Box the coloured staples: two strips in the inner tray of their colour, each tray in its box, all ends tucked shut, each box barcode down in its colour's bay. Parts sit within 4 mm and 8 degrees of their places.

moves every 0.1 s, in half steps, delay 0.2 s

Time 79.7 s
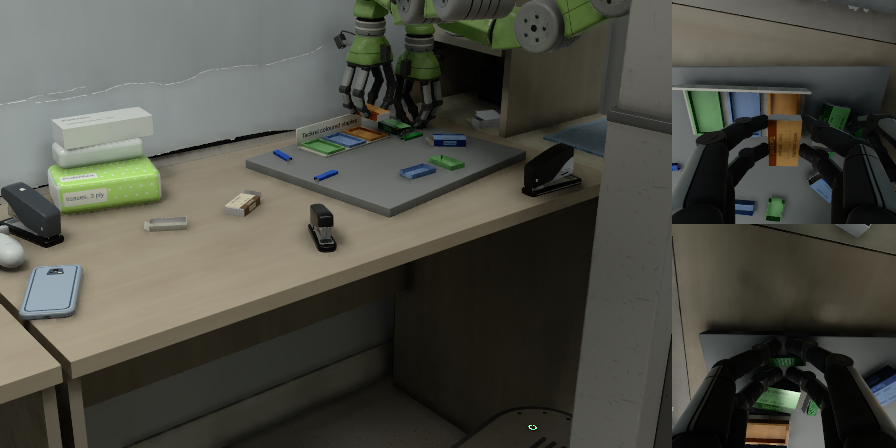C523 R541642740500600500576500435003t518490646i518509647m482509647r482490647e595580683 L515630719499600500570500572031t518524646i518477645m482477646r482524646e537560645

L499500496
hold
hold
hold
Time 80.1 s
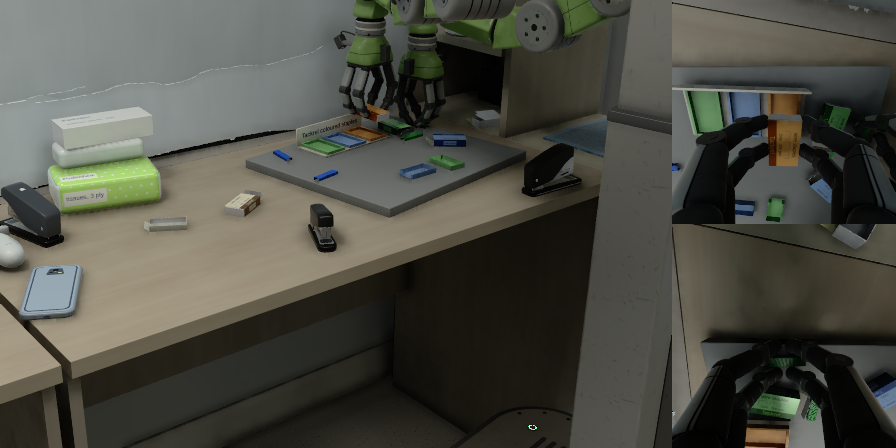C523 R543642741500600500576500435003t518490646i518509647m482509647r482490647e595580684 L515630719499600500570500572031t518524646i518477645m482477646r482524646e537560645

hold
R500494498t500494500i500506500m500506500r500494500 L498502498
R500488498 L496508501
R500478498500492500500i500505500m500505500 L491516505498500500500
R502466500500482500500 L487522508
R503452506500466500500 L489524508
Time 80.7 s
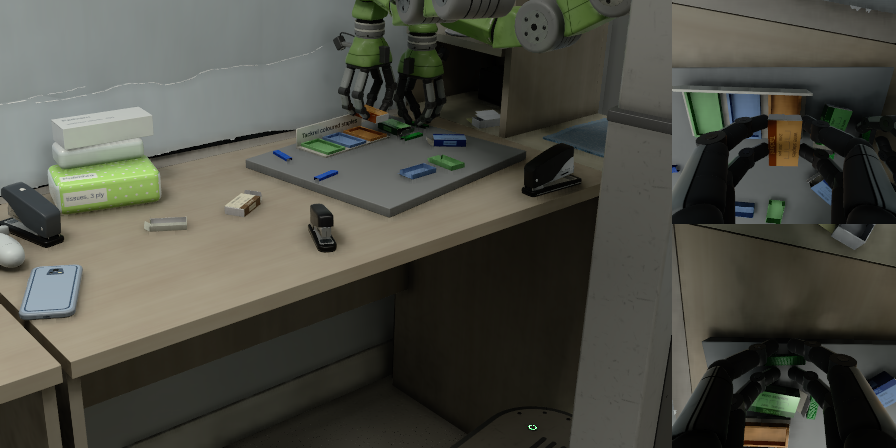C523 R543641741500600500576500435011t518486646i518513647m482513647r482487646e595580684 L515631720499600500570500572031t518524646i518477645m482477646r482524646e537560645

R501442510500448500500 L492524503
R500434510500430500500 L496520501502500500500
R500430510500420498500 L498516498
R502428512500414498500 L499510496
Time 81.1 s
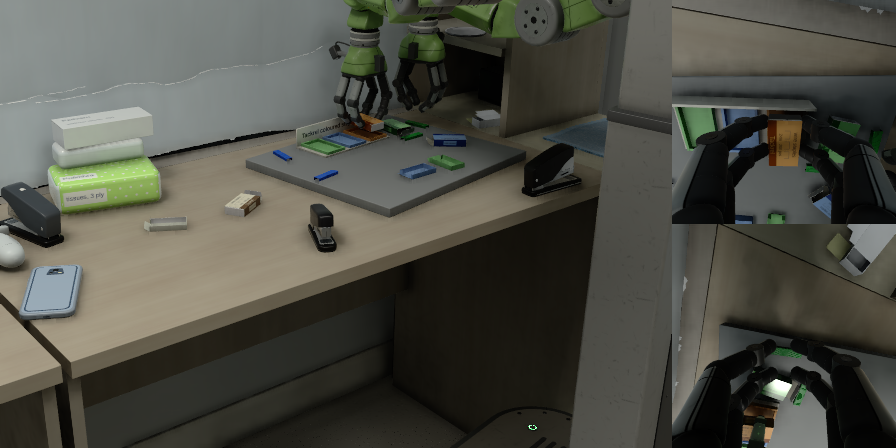C523 R543632743499600500590501456015t518484646i518515647m482515647r482485647e595576685 L512636722500600499570501572031t518524646i518477645m482477646r482524646e535557650

R502428514500412500500 L499506496
R502428514500412500500
R502428514500414498500 L502498498
R502434512500422498500
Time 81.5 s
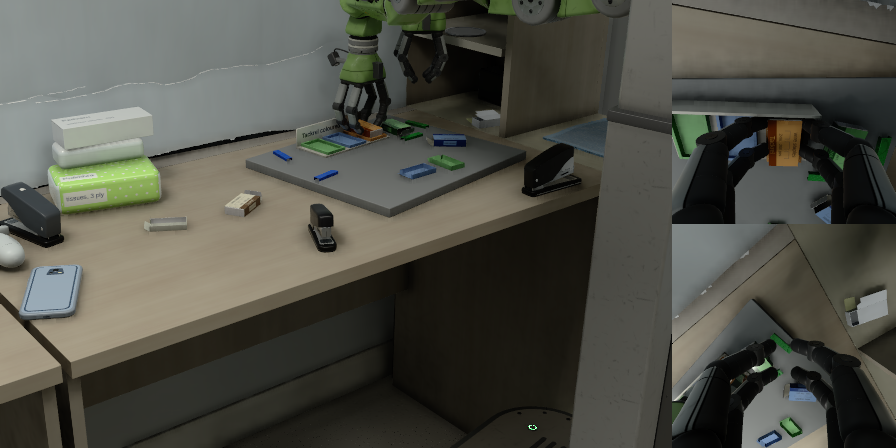C523 R543617746499600500599501516015t518484646i518515647m482515647r482484647e594567688 L512639722500600499570501572031t518524646i518477645m482477646r482524646e535557650

R500444510500434500500
R501462506500454500500
R500476502500472500500
R502488500500486500500
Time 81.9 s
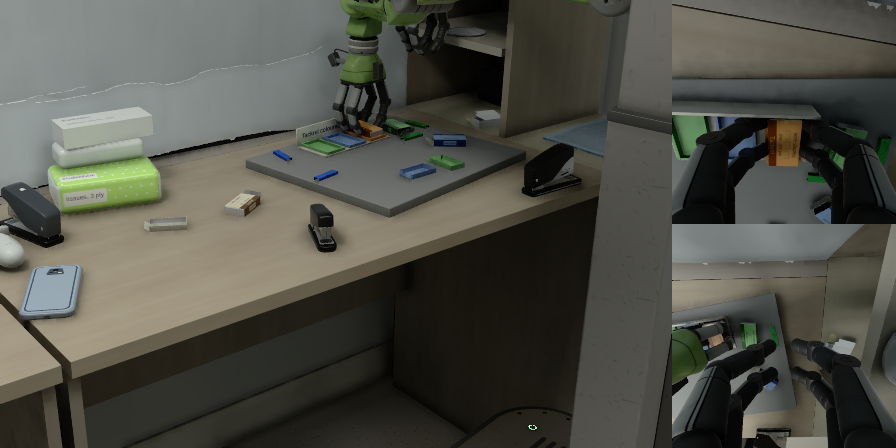C523 R543604749500600500575500566015t518484646i518515647m482515647r482484647e592556690 L512639722500600499570501572031t518524646i518477645m482477646r482524646e535557650

R502494498500494500500
R500496498
hold
hold
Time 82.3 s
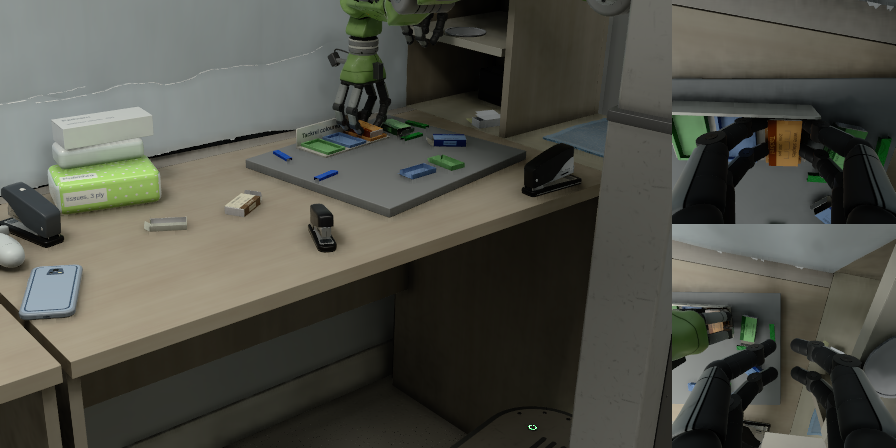C523 R543600750500600500565500576015t518484646i518515647m482515647r482484647e592553691 L512639722500600499570501572031t518524646i518477645m482477646r482524646e535557650

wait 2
R501508494 Lt500496499i500506498m500506498r500493498
R500522490 Lt500501500i500501500m500501500r500499500
R500544486 Li500499500m500499500r500501500
R499564480500498498500 Lt500501500i500499500m500499500r500501500
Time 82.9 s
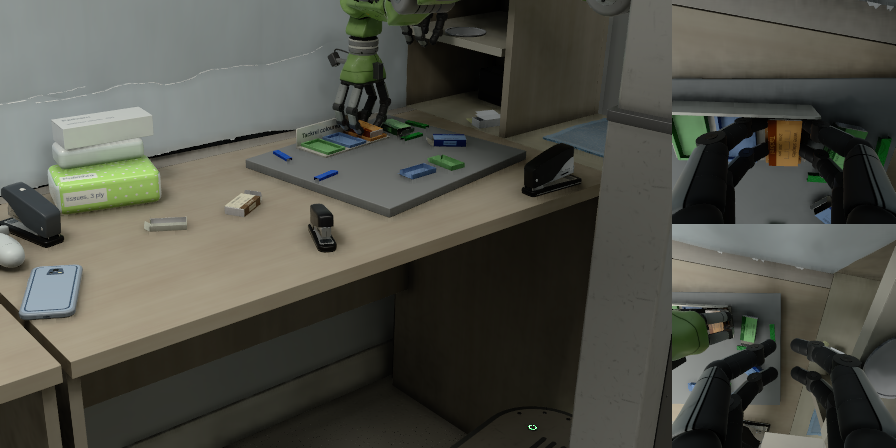C523 R543601750500600500565500576015t518484646i518515647m482515647r482484647e592554691 L512639722500600499570501572032t518524646i518476646m482476646r482524646e535557650

R497576478 L501492494t500502500i500498500m500498500r500502500
R496582476 L501484492500496500500
R498582476 L498470484500488500500t500501500
R500576476 L496456474500480500500i500499500
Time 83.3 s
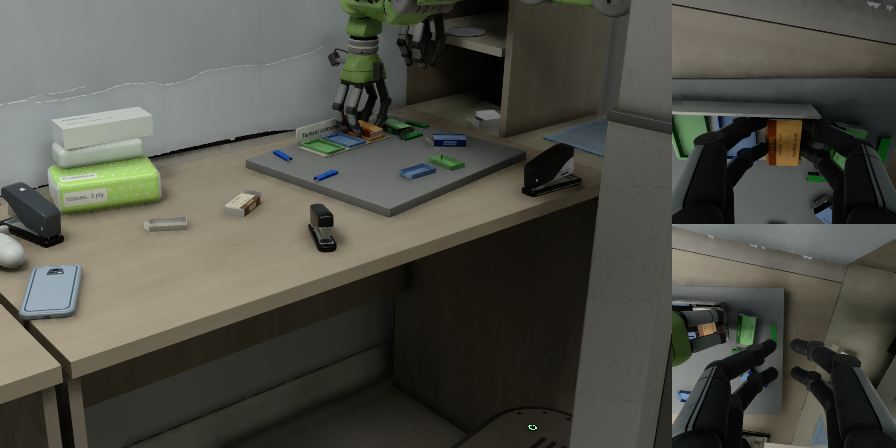C523 R543614747501600500564500577015t518484646i518515647m482515647r482484647e593561688 L512639722500600499570501572036t518527646i518474646m482474646r482526646e535557650

R499564478 L493452456500464500500t500501500m500499500
R499554482 L493456438500448500500i500499500r500501500
R500538488 L488472423500432498500
R499522492 L487486413498422498500i500499501m500499501
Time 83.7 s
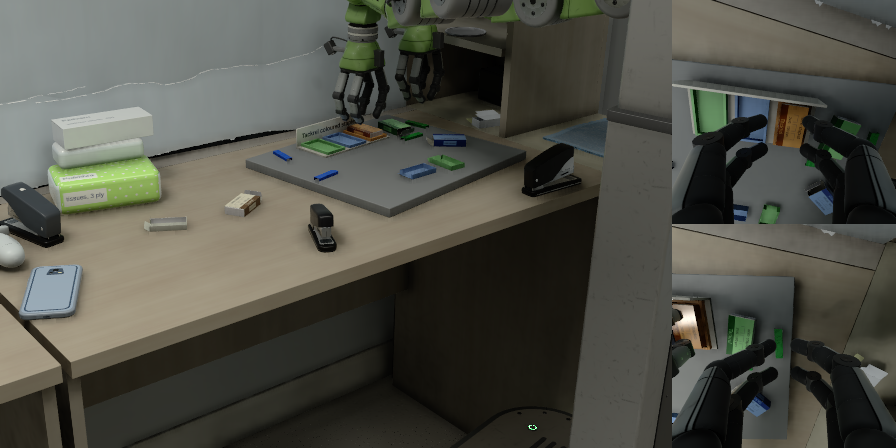C523 R542630742501600500564500577015t518484646i518515647m482515647r482484647e594569685 L511631717500600500558500582039t518528647i518473646m482473646r482527646e536562643

R499510494 L486494407498416498500
L486498405498414500500
R502500498 L486500405498414500500
L486502407498418498500
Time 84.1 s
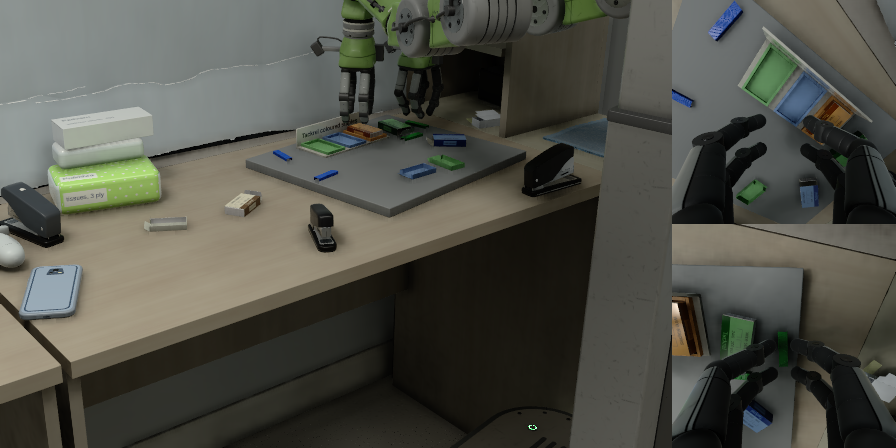C523 R542636741501600500564500577015t518484646i518515647m482515647r482484647e595572684 L509627700500600501508499600041t518529647i518472647m482472647r482528646e538571628

L488502417498426498500
L488502431496438499500
L493500453496456501500
L496500470498474500500
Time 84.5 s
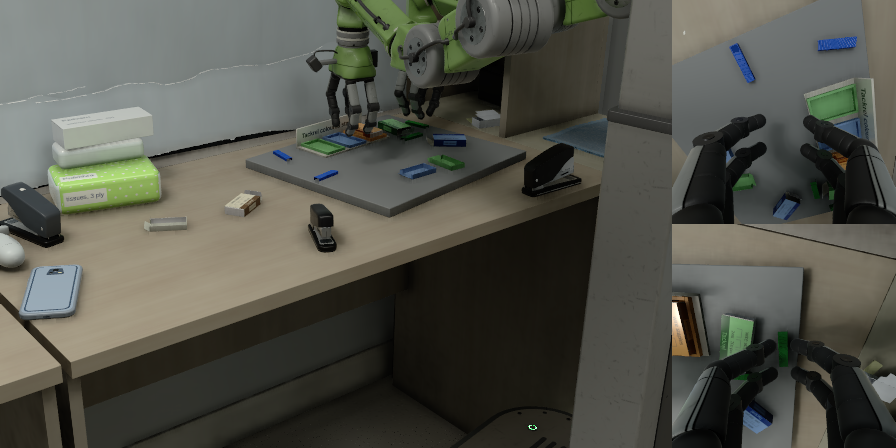C523 R542636741500600500564500577015t518484646i518515647m482515647r482484647e595572684 L506627681500600502451499587041t518529647i518472647m482472647r482528646e540579613

L498502486498488500500
L499500494498494500500
hold
hold
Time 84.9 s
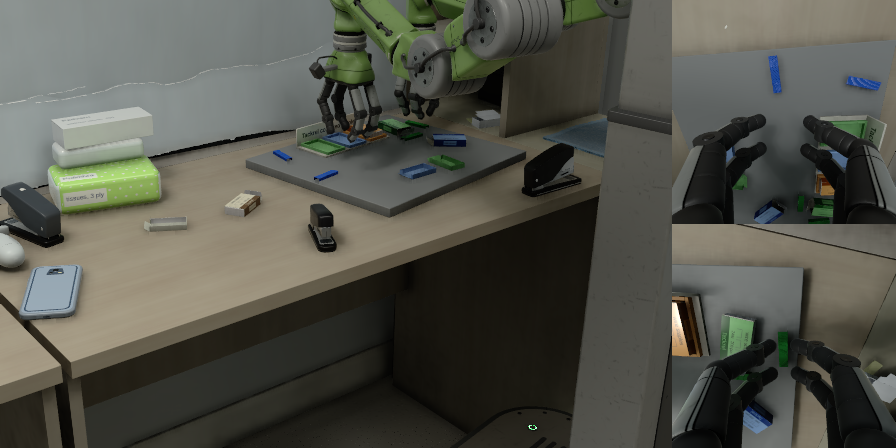C523 R542636741501600500564500577015t518484646i518515647m482515647r482484647e595572684 L505627674500600501433499574041t518529647i518472647m482472647r482528646e541580608

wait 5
L502500498
hold
hold
hold
R500502498
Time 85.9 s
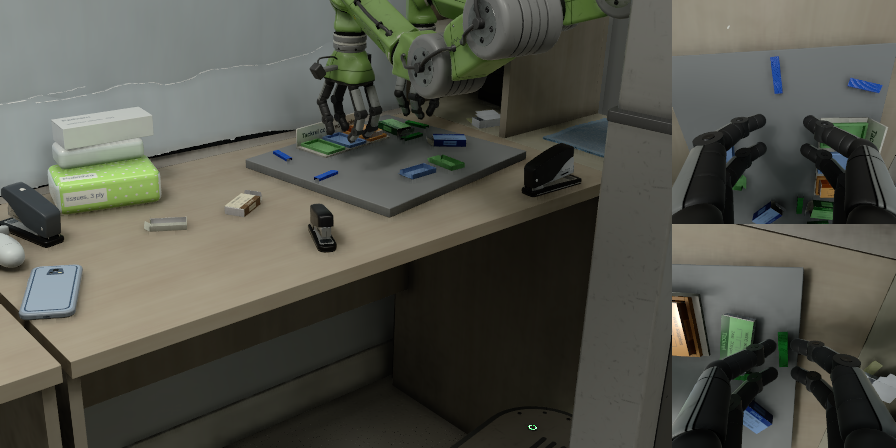C523 R542636741501600500564500577015t518484646i518515647m482515647r482484647e595572684 L505627674500600500432500573041t518529647i518472647m482472647r482528646e541580608

R500506500
R500512500500500502500
R500516500
R502518498
R502516498
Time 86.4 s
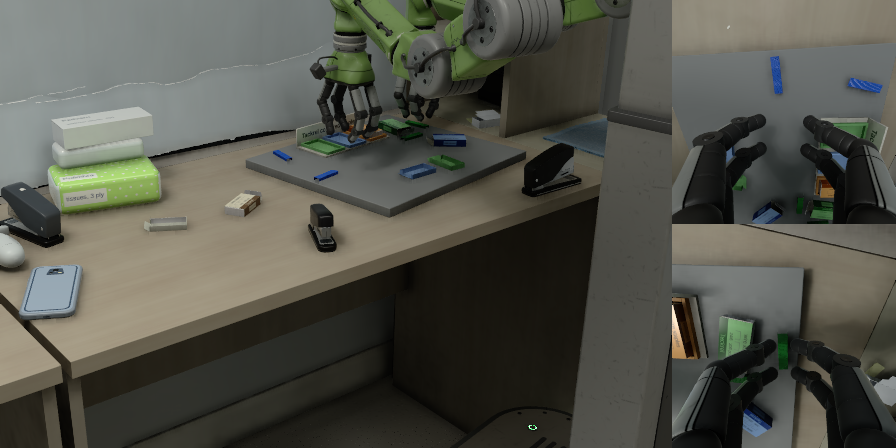C523 R542638741500600500564500577015t518484646i518515647m482515647r482484647e595573684 L505627674500600500432500573041t518529647i518472647m482472647r482528646e542580608

R502512498
R500506498
hold
R502502498
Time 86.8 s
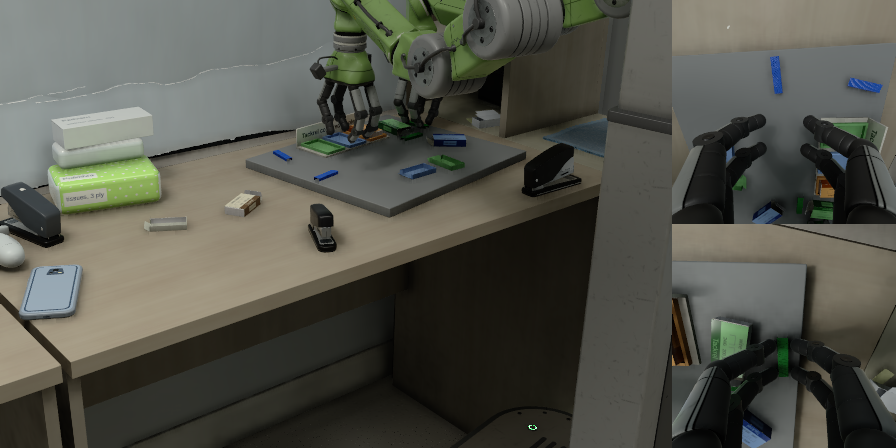C523 R542642741500600500564500577015t518484646i518515647m482515647r482484647e595574684 L505627674500600500432500573041t518529647i518472647m482472647r482528646e542580608

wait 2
Rt500504500i500495500m500495500r500505500
hold
Rt500504500i500495500m500495500r500505500
Rt500499500i500499500m500499500r500501500
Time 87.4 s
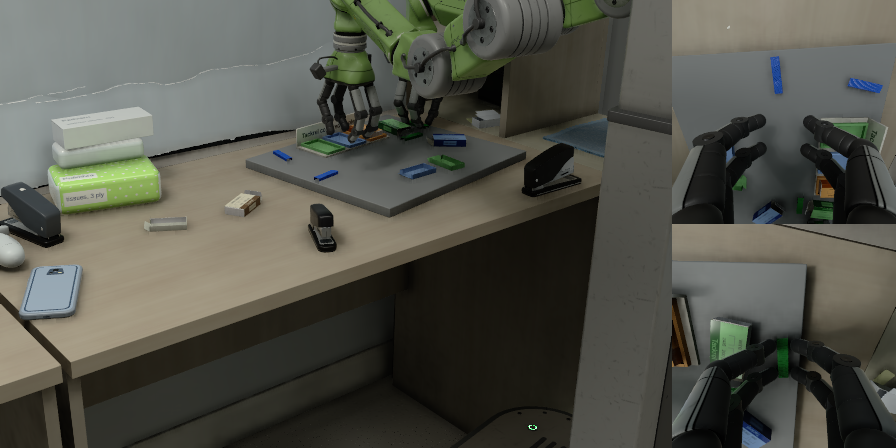C523 R542642741500600500564500577013t518485646i518515647m482515647r482485647e595574684 L505627674500600500432500573041t518529647i518472647m482472647r482528646e541580608

Rt500503499i500494498m500494498r500506498
R500504498t500505498i500491496m500491496r500509496
hold
Ri500493497
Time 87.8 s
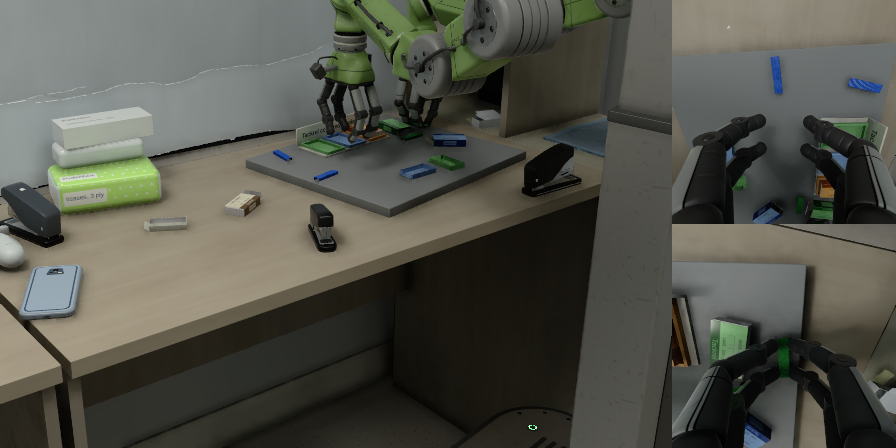C523 R542642741500600500564500577009t518487646i518512647m482512647r482488647e595574684 L505627674500600500432500573041t518529647i518472647m482472647r482528646e541580608

Rm500493497r500507497
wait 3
R502502498
R502500498
R501494496
R503486493
R505478481t500503499i500495498m500495498r500505498
R507470465500502500500t500502499i500494498m500494498r500507498
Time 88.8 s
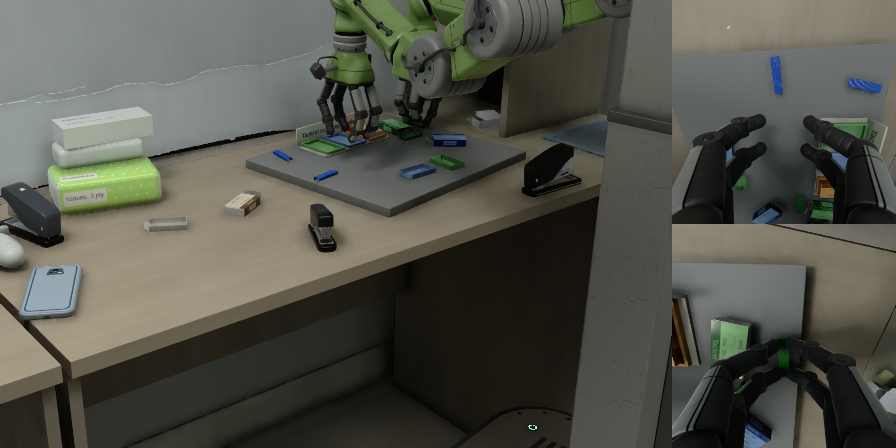C523 R542641741500600500564500577002t518490645i518508645m482508645r482492645e595574684 L505627674500600500432500573041t518529647i518472647m482472647r482528646e541580608

R509472442500506500500t500503499i500493497m500492497r500508497 L502498498
R514476419500508500500t500504499i500492497m500491497r500510496
R518482404500508498500t500504498i500492496m500491496r500511495
R517488398498510498500
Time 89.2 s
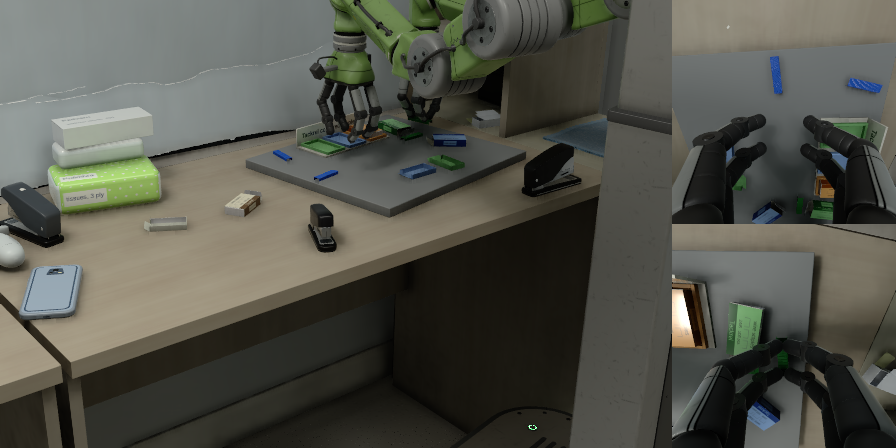C523 R543636734499600500566500575000t518492645i518506645m482507645r482491646e598574679 L505627674500600500432500573041t518529647i518472647m482472647r482528646e541580608

R517492396498510498500t500504498
R518496394498510498500
R519500398500510500500
R518504402498510500500
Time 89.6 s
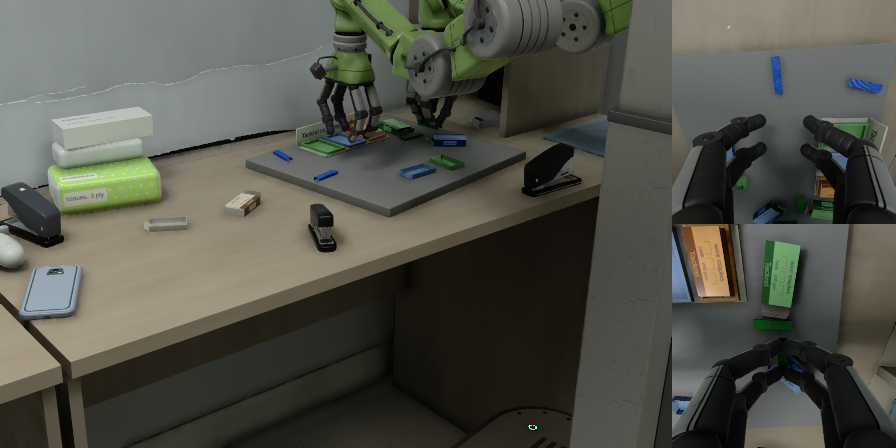C523 R547633713500600500571500571000t518492645i518506645m482507645r482490646e608576666 L505627674500600500432500573041t518529647i518472647m482472647r482528646e541580608

R516506407498508498500
R515506413498508498500
R514508421498506500500
R514508433498506500500
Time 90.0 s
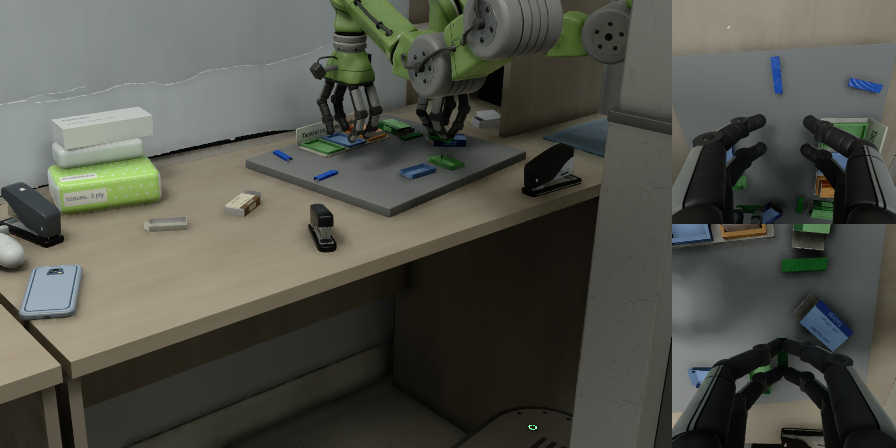C523 R550634693500600501575500566000t518492645i518506645m482507645r482490646e619578657 L505627674500600500432500573041t518529647i518472647m482472647r482528646e541580608

R510506448
R507504465498504500500
R503502481
R501500492
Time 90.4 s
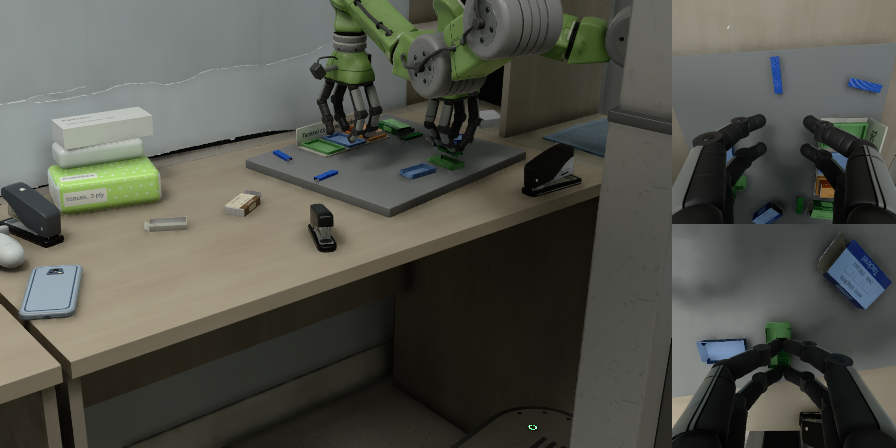C523 R553635679500600500578500563000t518492645i518506645m482507645r482490646e626579654 L505627674500600500432500573041t518529647i518472647m482472647r482528646e541580608

R501500496
hold
hold
hold
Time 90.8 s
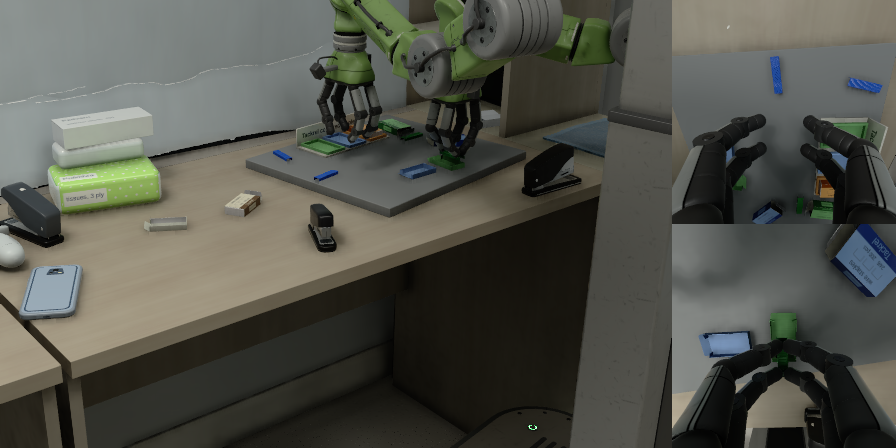C523 R553636676500600500579500562000t518492645i518506645m482507645r482490646e627579653 L505627674500600500432500573041t518529647i518472647m482472647r482528646e541580608

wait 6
R496502503
R490506503
R487510506502500498500
R485512506
R490512503
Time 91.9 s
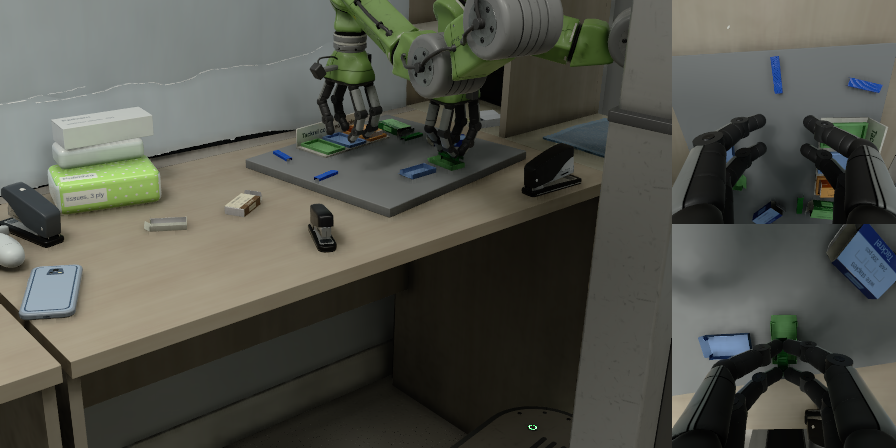C523 R552636677500600500579501562000t518492645i518506645m482507645r482490646e626580654 L505627674500600500432500573041t518529647i518472647m482472647r482528646e541580608

R496510501
hold
hold
hold
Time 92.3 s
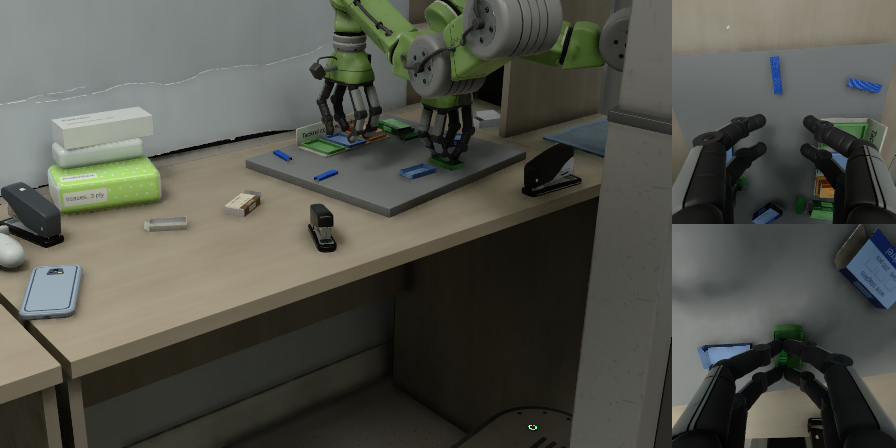C523 R550639678501600500579499562000t518492645i518506645m482507645r482490646e623580655 L505627674500600500432500573041t518529647i518472647m482472647r482528646e541580608

Rt500502499i500495497m500494497r500509496
Rt500492501i500506500m500506500r500497499
Rt500482502i500519502m500518502r500484501
Rt500479502i500523503m500522502r500480501
R502500498
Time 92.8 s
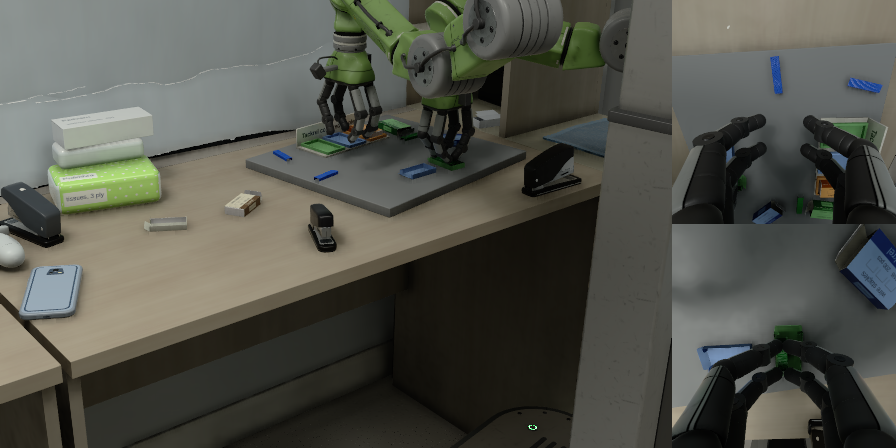C523 R550639678501600500579499562000t518491645i518507644m482508644r482490645e623581655 L505627674500600500432500573041t518529647i518472647m482472647r482528646e541580608

hold
hold
hold
Rm500501500r500499500
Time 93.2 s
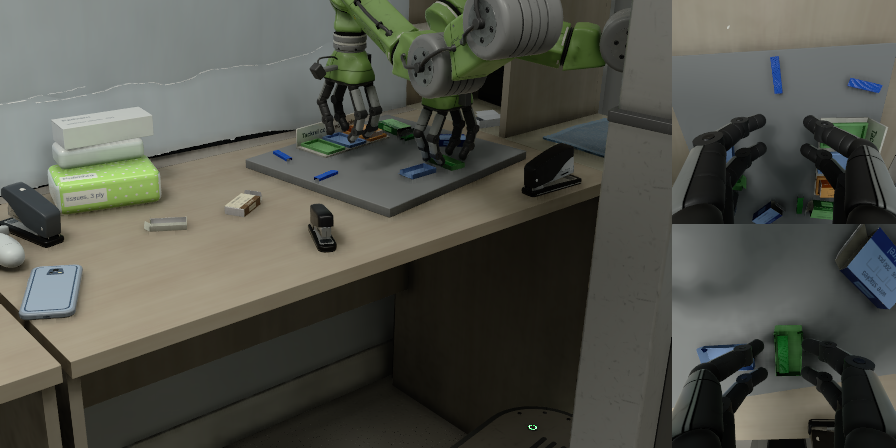C523 R550639678501600500579499562043t518470647i518529647m482528647r482471646e623581655 L505627674500600500432500573041t518529647i518472647m482472647r482528646e541580608

R500496498
R499492504
R496486515
R489482532498502500500
R479478552
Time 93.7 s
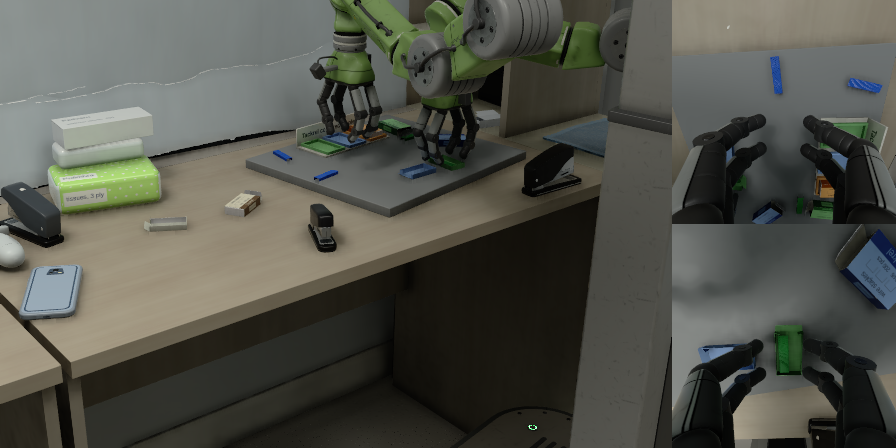C523 R550639678501600500579499562044t518470647i518529647m482530647r482470646e623580655 L505627674500600500432500573041t518529647i518472647m482472647r482528646e541580608

R472480571498502498500
R466482584
R463486592498502498500
R464492594
